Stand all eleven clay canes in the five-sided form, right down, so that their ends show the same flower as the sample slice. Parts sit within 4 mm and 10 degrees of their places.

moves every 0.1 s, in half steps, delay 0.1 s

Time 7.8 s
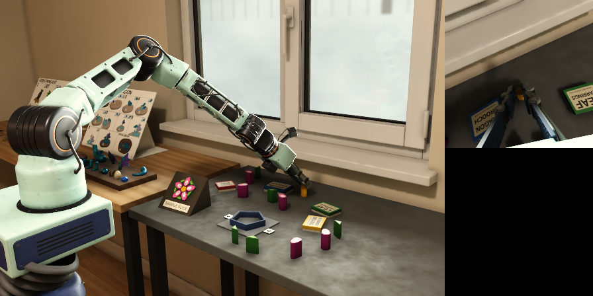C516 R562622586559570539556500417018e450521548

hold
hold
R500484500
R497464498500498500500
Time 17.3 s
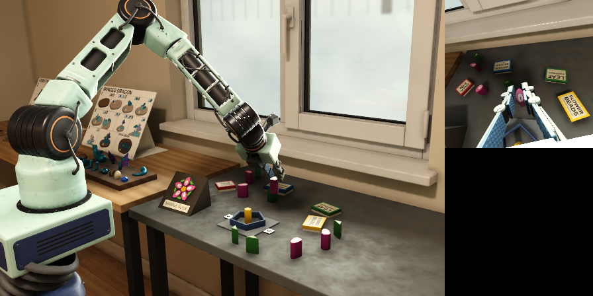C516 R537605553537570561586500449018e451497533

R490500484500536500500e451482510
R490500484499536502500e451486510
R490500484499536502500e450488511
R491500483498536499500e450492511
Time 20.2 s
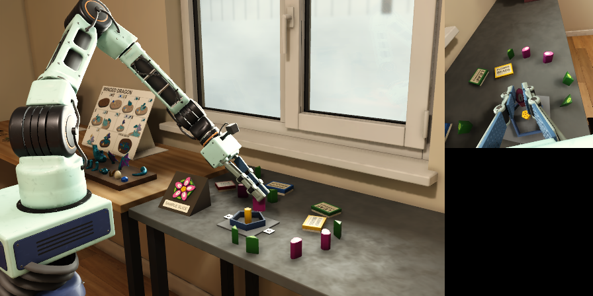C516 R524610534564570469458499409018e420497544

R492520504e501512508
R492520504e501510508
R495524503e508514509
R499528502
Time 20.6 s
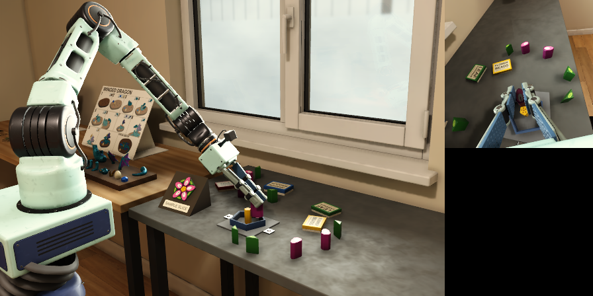C516 R523615535564570469458499409018e420499546

R501524498
R501518498
R500510500
R500506500
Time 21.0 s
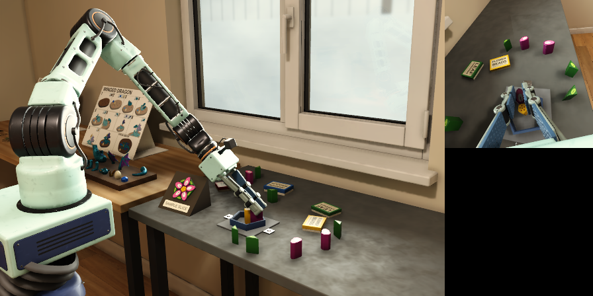C516 R523620535564570469458499409018e421503548

hold
hold
R500502500500500500513
hold
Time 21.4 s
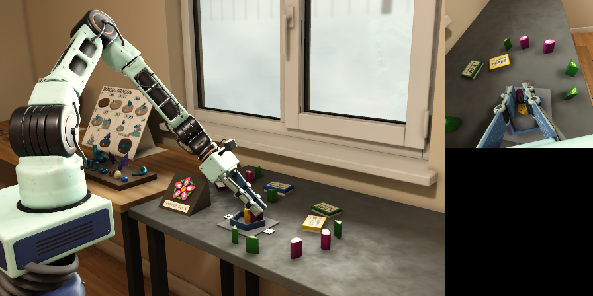C516 R523620535564570470458499409018e421504549

hold
hold
R500490500
R502474501
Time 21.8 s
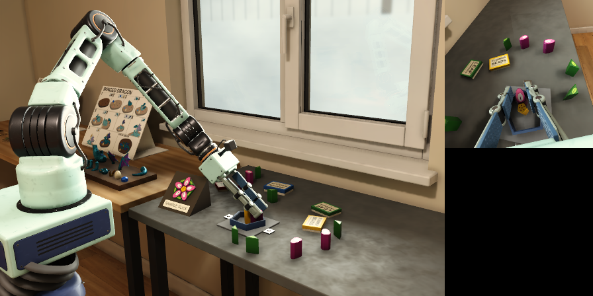C516 R523620535564570470458499409031e421504549

R516460493500492500513
R544454474500480500500
R564462459500470500500
R567476451500466500500
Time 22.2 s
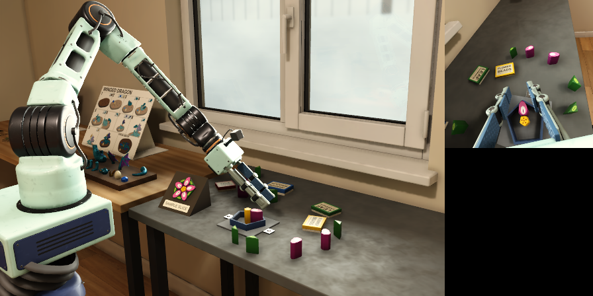C516 R529612531567570476467499406044e421499545

R560488448500464500500
R552492447500462500500e510592549
R544492448500462500500e532586536
R537494445501462498500
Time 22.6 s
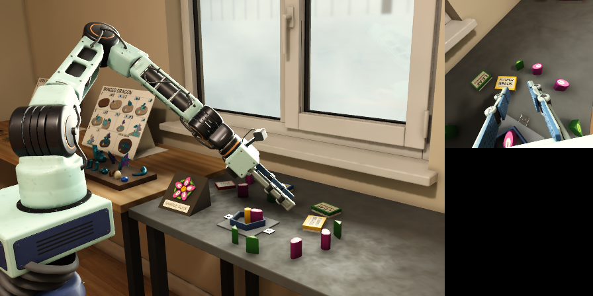C516 R542609520570571495495499400044e422511553

R525498443501462498500
R516498441501462498500
R506500441501462498500
R496502441500462500500e602528469
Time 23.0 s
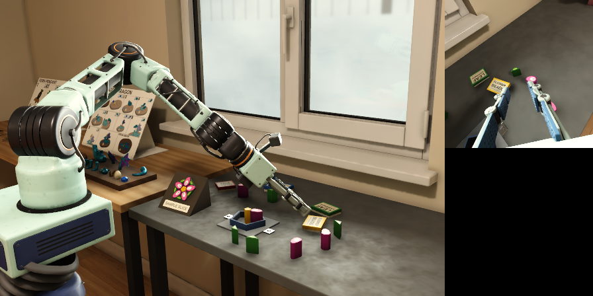C516 R546608507569571516523499403044e438524554

R487504443500462500500e601526460
R478506441502462501500e604518447
R469506442503462500500e602520440
R463508444503464500500e594526437
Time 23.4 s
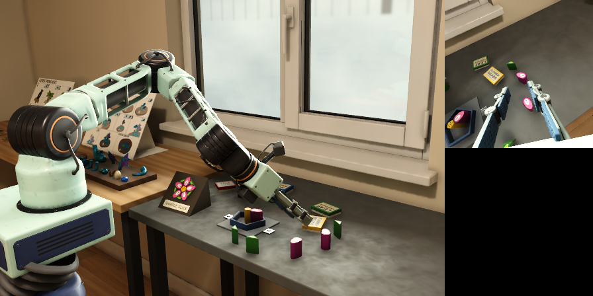C516 R543609493562571534550498413044e460529546

R461512453502468501500e579526440
R464516461502474501500e565516442
R473514473502480501500e546498452
R484510485502488501500e529486464
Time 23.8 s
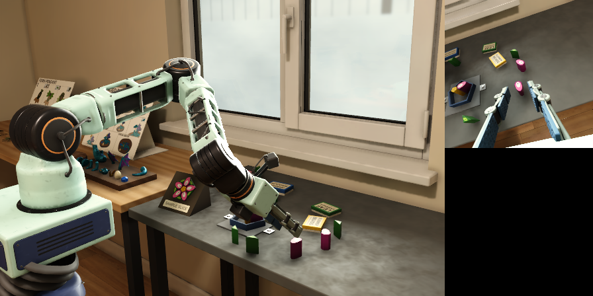C516 R534612483553570547567499426044e477534533

R491506493499494502500e512488482
hold
hold
R500500500500500500500
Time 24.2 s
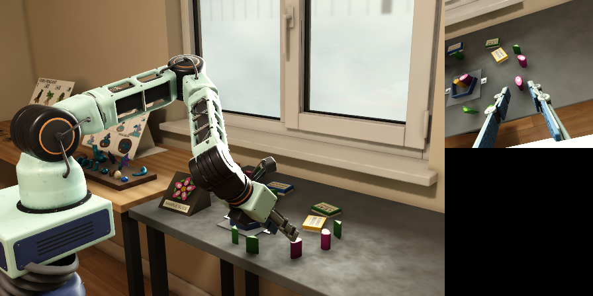C516 R533613482551571549570499429044e481532528

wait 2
R505506504e501494496
R510514510500498500500e501488496
R517524517500496500500e503488493
R524532522500496500500e504498495
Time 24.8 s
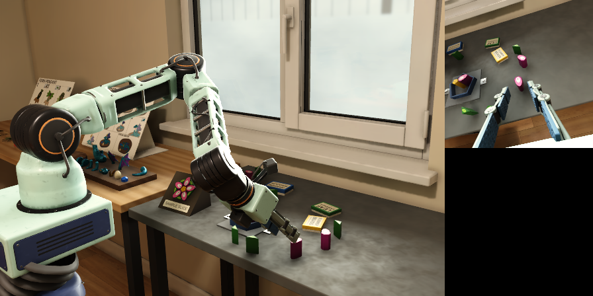C516 R534614483551570550571499429044e481531528

R522532520
R517526517
R511516512
R505510507
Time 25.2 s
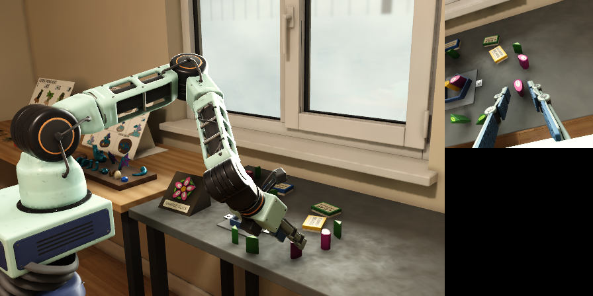C516 R538621487550570551572499431044e481532527

hold
hold
R500500500500500500460
R500500500500500500460
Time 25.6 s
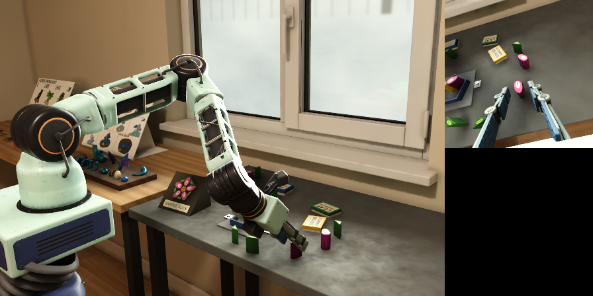C516 R539622488550570551572499431044e481532527

R500500500500500500460
R500500500500500500467
hold
hold
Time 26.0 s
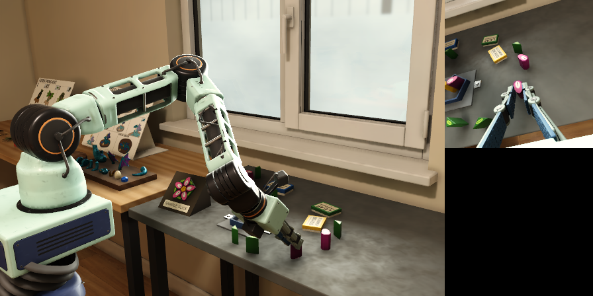C516 R539622488550570551572499431017e481532527

hold
hold
R500482500
R498462503500498500500e488480508
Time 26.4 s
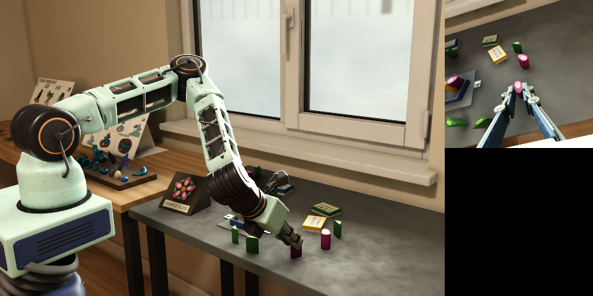C516 R539622488550570551572499431016e481532527

R487440520500490500500e476468517
R473428540500482500500e467456519
R460440560502472501500e463460524
R450464572502464501500e466456514
